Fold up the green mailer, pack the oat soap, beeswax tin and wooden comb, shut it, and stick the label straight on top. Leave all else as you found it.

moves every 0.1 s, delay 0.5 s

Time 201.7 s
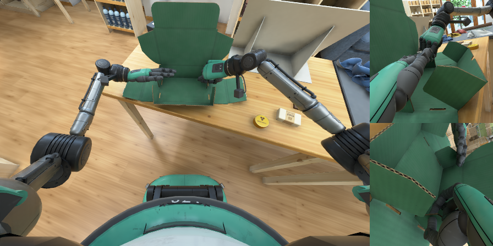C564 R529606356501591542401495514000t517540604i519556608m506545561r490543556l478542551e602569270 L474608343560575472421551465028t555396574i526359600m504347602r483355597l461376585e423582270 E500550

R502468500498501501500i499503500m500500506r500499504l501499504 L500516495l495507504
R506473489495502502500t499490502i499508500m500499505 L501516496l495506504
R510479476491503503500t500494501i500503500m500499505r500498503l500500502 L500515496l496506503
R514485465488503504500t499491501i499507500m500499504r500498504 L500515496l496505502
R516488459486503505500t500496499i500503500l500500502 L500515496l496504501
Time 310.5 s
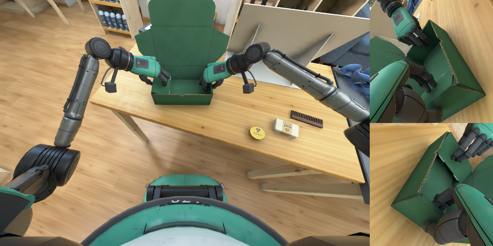C564 R529605345500597525400499504003t514537624i523555624m506556623r490543555l478542551e607558273 L475598344506595531400507496035t513479624i523427625m506430625r490460565l479461558e416584262 E500550

L501506503497501501500m500510497r500499497l500499498
L500506503497500499500l500500498
L499507503497500499500t505469486i499510497r500499498l500500498
L498508503496500499500t504470486m500511495r500499498l500499498
L498508504496500499500
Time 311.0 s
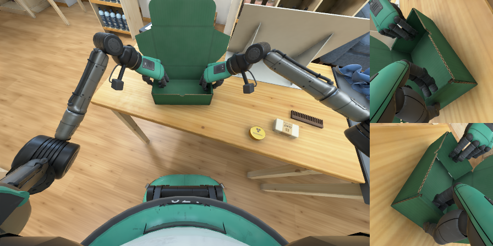C564 R529605346501597525400500504003t514537624i522555624m506556623r490543555l478542551e607558273 L473600345488594530401489495014t514468622i523439623m506440621r490460561l479460555e417581266 E500550

L497508504496500499500
L497508504496500499500t504473488i498511496m499513495r499499499
L497508503497500496500
L496508503498500491500t504475489i498513495r499499499
L496507503499500488500
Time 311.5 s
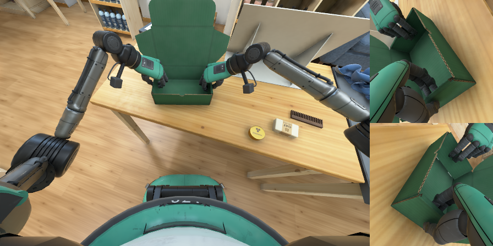C564 R529605346501597525400500504003t514537624i522555624m506556623r490543555l478542551e607558273 L472600345488596527401489496011t514465622i523439624m506439623r490459557l478459552e417580267 E500550

L496507503499500488500t505473488i499517494m500518493
L497507503499500488500
L497507503499500489500
L498507502499500492500t504475489i497518493m498519491r500499500
hold
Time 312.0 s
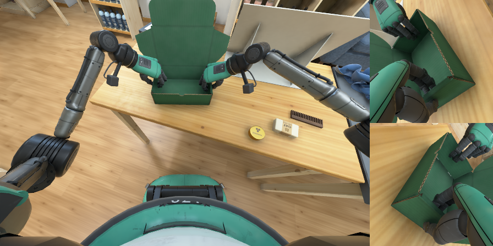C564 R529605346500597525400499504003t514537624i523555624m506556623r490543555l478542551e607558273 L471600345497597525400498496009t513462621i522438624m505438624r490458556l478458551e416581265 E500550

hold
Lt505477489i498518492m498520489
hold
hold
hold
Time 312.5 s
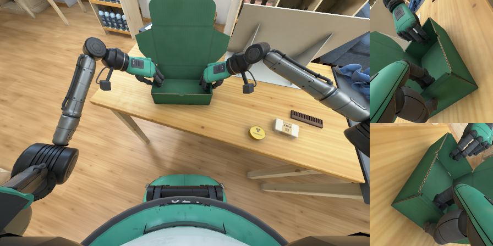C564 R529605346500597525400499504003t514537624i523555624m506556623r490543555l478542551e607558273 L470600346513596525401515496007t513460621i524438625m508438625r490458556l478458551e416583262 E500550

L502506503499500501500t504487496i499508497m504511495
L503507503499500502500t501500500i500499500m501500500
L504510503499500504500t501501500i500498500m500499500
L504514502498501505500t505507503i501499501m503499500r500502507l501502506
Lt506504502i501497501m505499500r500503510l501503509
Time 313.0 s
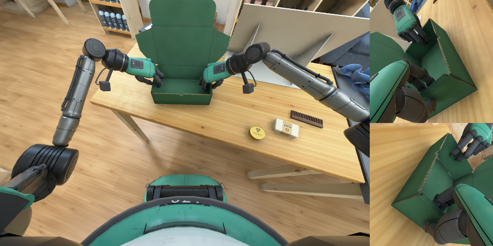C564 R529605346500597525400499504003t514537624i522555624m506556623r490543555l478542551e607558273 L470601345514596525401515496006t510460621i523439624m500438624r490457556l478458551e416583262 E500550

L501506502499500501500t505493500i500502500m504503499r500502508l501502507
L499503503500499499500t503477492i498508497m501509496r500500502l500500501
L498504503t503465484i497516494m500516493r500499498l500500497
L498504502499500498500t504465482i498517494m499517492l501500497
L499503502t504466482r500499497l501499498
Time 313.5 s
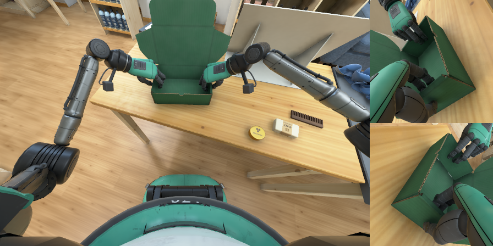C564 R529605345500597525400499504003t514537624i522555624m506556623r490543555l478542551e607558273 L471603345509597524401510497016t512467623i524436625m503436625r490458559l479460554e416583263 E500550

L499502502499500498500m499516493l501499498
Lt504467483r500499498l500500498
Lr500499498l500500498
Lt503468483m499516492r500499498l500500498
L501502502
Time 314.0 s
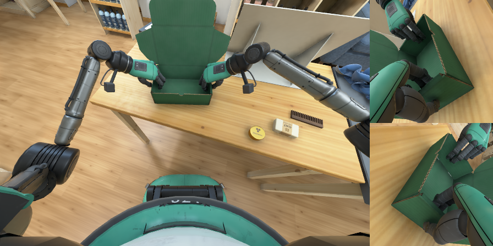C564 R529605345500597525400499504003t514537624i522555624m506556623r490543555l478542551e607558273 L471604345509596525401510496010t514463623i523439624m506438624r490458561l479461556e416583262 E500550

hold
Lr500500498l500499499
hold
hold
L500502502500500496500
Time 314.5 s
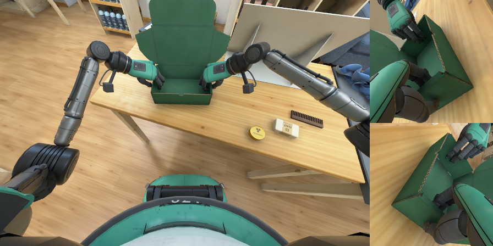C564 R529605345500597525400499504003t514537624i522555624m506556623r490543555l478542551e607558273 L471604345510596524401512496008t514462622i524439624m505438625r490456558l479460553e416583262 E500550

L500502502500500493500r500501499l500499499
L499501502500500491500
L499501502500500491500
L499501502500500490500
L499501503500500491500
L499501503499500493500
hold
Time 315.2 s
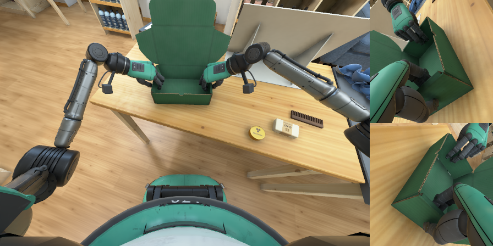C564 R529605345500597525400499504003t514537624i522555624m506556623r490543555l478542551e607558273 L471604345518595525402519497008t513462622i524439624m505438625r490456557l478458551e416584260 E500550

R502520498
Lt503469484i497513495
hold
hold
L501503502500500503500
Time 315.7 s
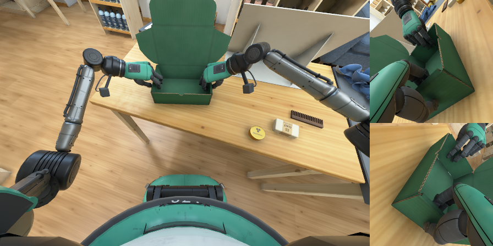C564 R529605345500597525400499504003t514537624i522555624m506556623r490543555l478542551e607558273 L470603345529593525405530497008t513462622i524439625m505438625r490456557l478458551e417586258 E500550

L502505503500500507500
L503507503499500509500
L503509503498500510500
L503511502498500510500
L503513502498501510500
L503513502498501507500t503468483i498513495m501517492
Lt507469483i498514494
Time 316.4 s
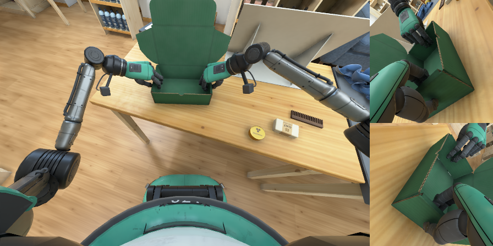C564 R529605346501597525400499504003t514537624i522555624m506555623r490543555l478542551e607558273 L470604346523594525403524497007t513461622i523439625m505438625r490457556l478458551e417585259 E500550

hold
hold
hold
L502516501t505475488i498510496m497512494
L502519501t504480492i498507498m497509496
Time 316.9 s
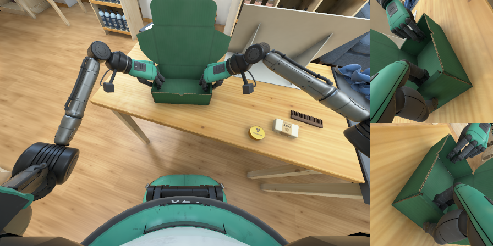C563 R529605346501597525400499504003t514537624i522555624m506555623r490543555l478542551e607558273 L470604347510596526401511497003t513460622i523442624m507441624r490457555l478458550e416583263 E500550

L502522501t503484494i498505498m497507496
L501524501t503487496i499504499m498506497
L501524501t503489496i499503499
R501521500 Lt503490497i500502499m500505498
Lt503490497m500504498
Lt503491498i500501500
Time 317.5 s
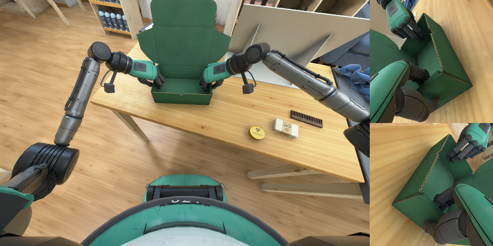C563 R529605346501597526400499504003t514537624i522555624m506555623r490543555l478542551e607559274 L470604347510596527401511497003t514460622i524443624m507441625r490457555l478458550e416583263 E500550

Lt503492498
L500522501m500503499
hold
hold
Lt502492498
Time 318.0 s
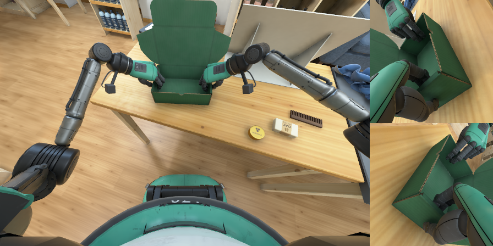C563 R529605346501597526400499504003t514537624i522555624m506555623r490543555l478542551e607559274 L471605347510596527401511498005t513462623i523442624m506441624r490457555l478458551e416584263 E500550

R501519500t503519493i499492497m500493497 L500519501i499500500
R501515500t500501500i500499500m500499500 L500516501
R501511500t500499500i500501500m500501500 L500512501t501496499m500501500
R501507500t500499500i500502500m500502500 L500508501t500500499i501500500m500501500r500500501
R502505500t500501500i500500499m500501500r500500501 L500507501t500501500m500499500r500500501
Rt501501499i500501500 Lt500502500i501499500m500498500r500499500
R501505500t501494499i500507500m500507500r500499502l500499501 Lt500502500i500497500m500497500r500499500
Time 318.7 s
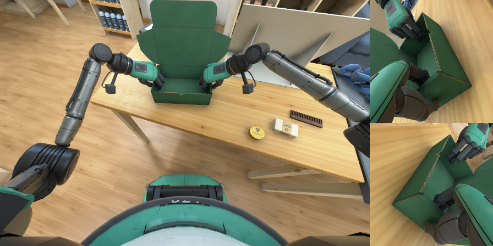C563 R529605346501597526400499504003t514537624i522555624m506555623r490543555l478542551e607559274 L471605347510596527401511498006t513462624i523442624m507441625r490457555l478458551e416584263 E500550

R501505500t501486499i500516500m500515501r500497507l500499504 L499507500t500503500i500496500m500497500r500500501
Rt501484500i501516501m500516502l500499503 Lt501510500i500490500m500492500r500501502l500501503
Rt500490501i501510501m500510502r500498511l501499506 Lt502513501i500488501m500489500r500503507
Rt500497501i501503501m500503501r500500509l501500503 Lr500503511l501502506
Rr500499509l500500503 L500507501t501507500r499501509l501501503
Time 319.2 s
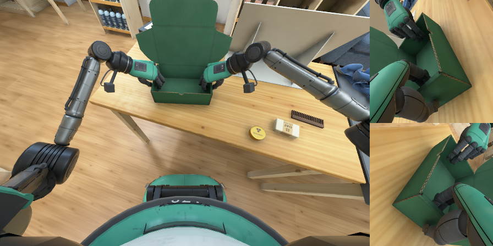C564 R529604344501597524400500504008t514534624i523557624m506557623r490544555l478542551e607558273 L471604346510596525401511498008t513464624i524442625m507440625r490457555l478458551e416583262 E500550

Rr499500509l500500502 Lt500503500r499501508l501502504
Rr499500509 Lr499500508l501501503
Rr499501509l501499502 Lr500500509
Rr500503509 Lr500499509
R500498500498501500500t500498500i500502500m500503500 L501496501t500502500i500497500m500498500l500500501
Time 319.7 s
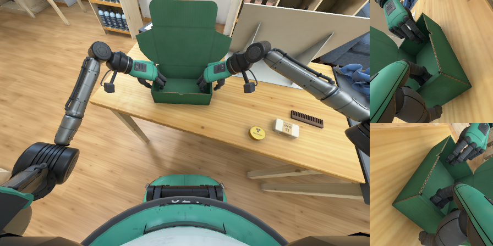C564 R529604345501597524400500504039t515519624i524574625m506573625r490540562l478540556e607558273 L471605346510596525401511498033t515476624i524429625m507428625r490459559l478459554e416583262 E500550

R501477499497502503500 L501475501r500498507
R501457499498502505500t500496500i500504500m500504500r500502505 L501454501t500505500i500495500m500496500r500498503e501489516
R502443497499502507500m500503500r500500498 L500442499i500497500r500500496
R501455495499501505500r500499496 L500454497r500500494
R500477498499501503500r500499495 L499476499r500501494
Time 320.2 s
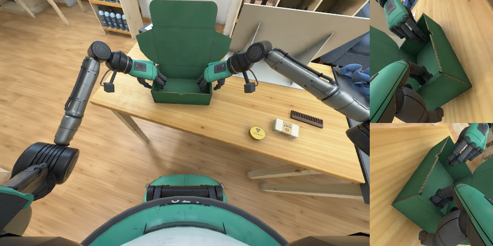C564 R529603345501597525400500504038t515520625i524573626m506573625r490538566l479539559e608558273 L470604346510596526401511497037t515479624i524427625m507427625r490461566l479461559e416583262 E500550

R500496500 Lr500500498
Rr500500498 L500502501r500500499
Rr500500498 Lr500500499
Rr500500498
Rr500500498
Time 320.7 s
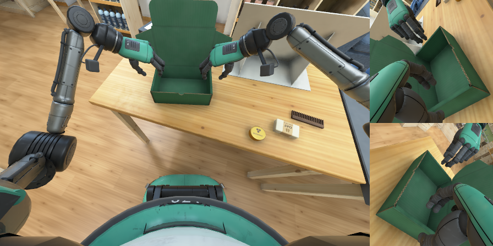C564 R529584343494597523401492507046t515516625i524577626m506578625r490541571l479539559e611553272 L471584346509597524401510497046t514484624i524423625m507423625r490459569l479461559e416578269 E500550

L500501499
hold
L500501499
hold
hold
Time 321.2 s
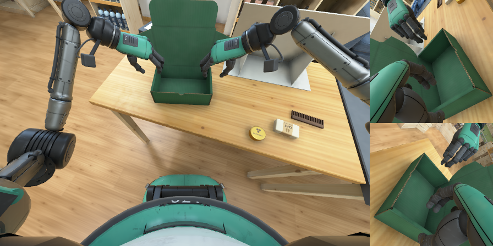C564 R530583343493597522401491508046t515516625i524577626m506578625r490540568l479539559e611552271 L470583345509597524401510497047t514484624i524422625m507423625r490460566l479461559e416577269 E500550

hold
B497503498
B490510492
B480519484
B475524479
B476523481
B485515487
hold
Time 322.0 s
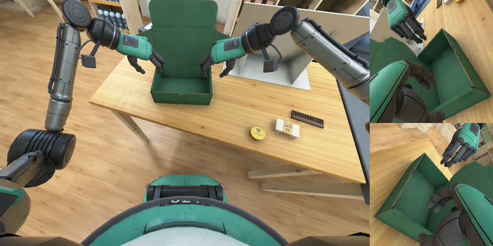C564 R529583342493597522401491508046t515516625i524577626m506578625r490540567l479539559e610552270 L470583345509597523401510497047t514484624i524422625m507423625r490460566l479461559e415577268 E500550

hold
hold
hold
hold
hold
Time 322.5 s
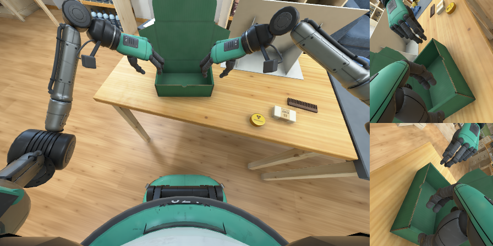C563 R530582343493597523401491508046t515516625i524577626m506578625r490540567l479539559e612553273 L471583346509597524401510497047t514484624i524422625m507423625r490460566l479461559e417577270 E500550

hold
hold
hold
hold
R509499496499508501500t500499500i500501500m500501500 L489496489498493500500
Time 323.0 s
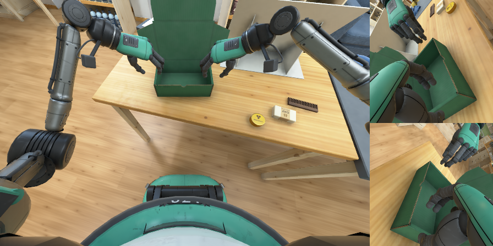C564 R530583343493597522401491508046t515516625i524577626m506578625r490540567l479539559e611552272 L471583345509597524401510497047t514484624i524422625m507423625r490460566l479461559e416577269 E500550

R518500493498516501500t500498500i500502500m500502500 L479493479495486500500
R523499491498520502500 L473491472494482500500
R522499490498520502500t500498500i500502500m500502500 L473491472493482500500
R522500491497520502500t500498500i500502500 L472492473493482500500
R522500492497520502500t500498500i500502500m500502500 L472492473493483500500
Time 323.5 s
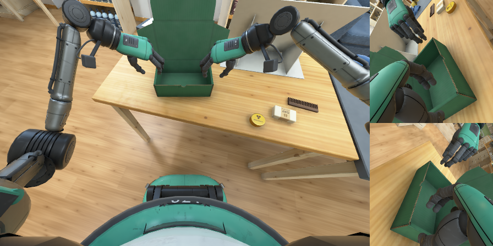C564 R530583343493597522401491508046t515516625i524577626m506578625r490540567l479539559e611552271 L470583345509597524401510497047t514484624i524422625m507423625r490460566l479461559e416577269 E500550

R522500492498520502500t500498500i500502500 L473491473493483500500
R523499491498520501500t500498500i500502500m500502500 L473491473493482500500
R523499491497520501500 L473491473493482500500e489501477
R523499492497520502500t500498500i500502500m500502500 L472491473493482500500e491501477
R523500492498520502500 L472492474493483501500
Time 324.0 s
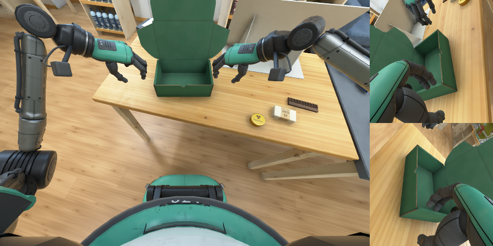C564 R541583339497598520410489542052t515514625i524580626m506580625r490540567l479539559e620549261 L457579331503599515406509466047t514484624i524422625m507423625r490460566l479461559e406579257 E500550

R523500492498520502500t500497500i500502500m500502500 L474492475494484501500e488495477
R522500491497520501500 L483495484496489500500e490494484
R522500491497520501500i500502500m500502500 L493498493
R522500492497520502500
R523500492498520502500t500498500i500502500m500502500
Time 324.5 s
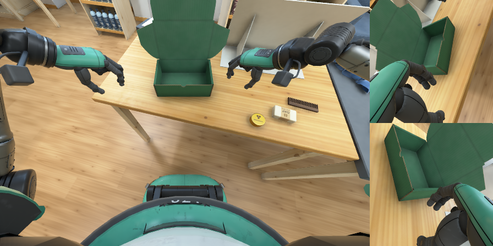C564 R553583334501599516430489571057t515511625i524583626m506583625r490540567l479539559e626542250 L443574317501600505422504438047t514484624i524422625m507423625r490460566l479461559e400580244 E500550

R523499492498520502500
R523500491497520501500t500497500i500502500m500502500
R523500492497520501500
R523499492497520501500t501498500i500502500m500502500
R523499492498520502500i500502500m500502500
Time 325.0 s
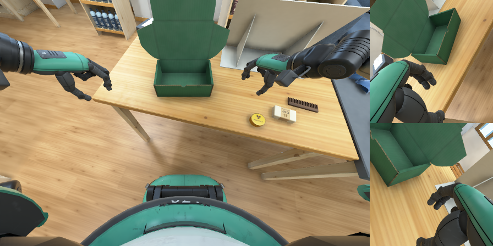C564 R565583330502599511463491592062t515509625i524585626m506585625r490540567l479539559e630533239 L437573312500600501430501428047t514484624i524422625m507423625r490460566l479461559e396579237 E500550

R523500492498520502500t500498500i500502500m500502500
R523500491497520502500i500502500m500502500
R523500491497520501500t500498500i500502500m500502500
R524502491497520501500t500498500
R525507491497519501500
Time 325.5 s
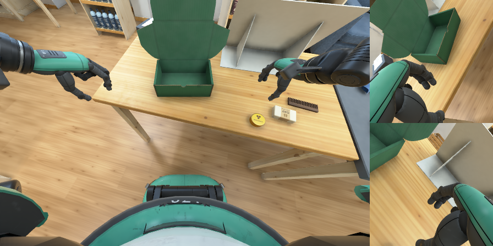C564 R577583325502600506497494600067t515506625i524588626m506588625r490540567l479539559e631526233 L437573312500600500430500428047t514484624i524422625m507423625r490460566l479461559e396578237 E500550

R529516489498513501500
R533525487e498484481
R536532486500501500500
R535533487
R523523490
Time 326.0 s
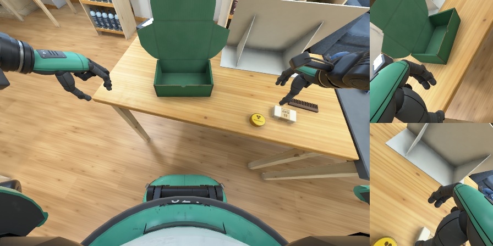C564 R588583321501600501529499596072t515503625i524590626m506590625r490540567l479539559e631522230 L437573312500600500430500428047t514484624i524422625m507423625r490460566l479461559e396578237 E500550

R510509496
R501501499
hold
hold
hold
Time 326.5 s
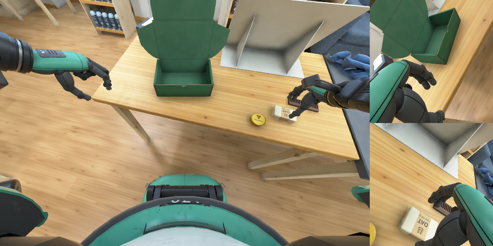C564 R604597315500600500537500593072t515503625i524590626m506590625r490540567l479539559e630515222 L437572312500600500430501428047t514484624i524422625m507423625r490460566l479461559e396578237 E500550

L500499500
R499499500
L500499500
L500499500
R500499500
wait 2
R501510500
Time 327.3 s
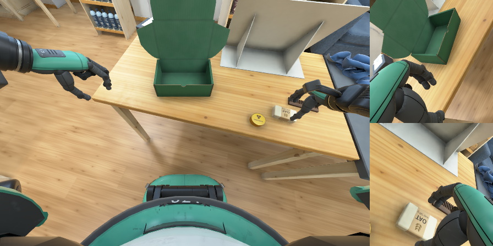C564 R605598315500600500537500593072t515503625i524590626m506590625r490540567l479539559e630514221 L437572312500600500430500428047t514484624i524422625m507423625r490460566l479461559e396578237 E500550

R502520501
R502525501
R502522501
R501518500
R501513500
R500507499
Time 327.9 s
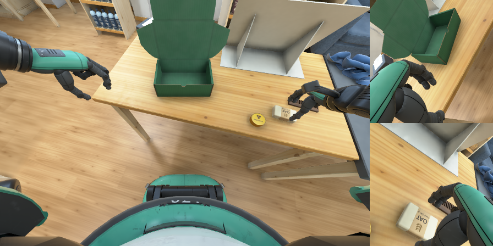C564 R605601315500600500537500593072t515503625i524590626m506590625r490540567l479539559e631516223 L437572312500600500430501428047t514484624i524422625m507423625r490460566l479461559e396578238 E500550

hold
hold
hold
Rt500504500i500496500m500495500
hold
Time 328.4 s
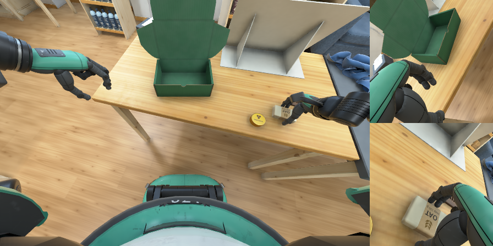C564 R606610315500600500537500593072t515503625i524590626m506590625r490540567l479539559e631519226 L437572312500600500430500428047t514484624i524422625m507423625r490460566l479461559e396578237 E500550

Rm500495500
Rt500504500i500496500m500495500
Ri500496500m500495500
Rt500504500i500496500m500495500
Rt500504500i500496500m500495500
Rt500504500i500495500m500495500
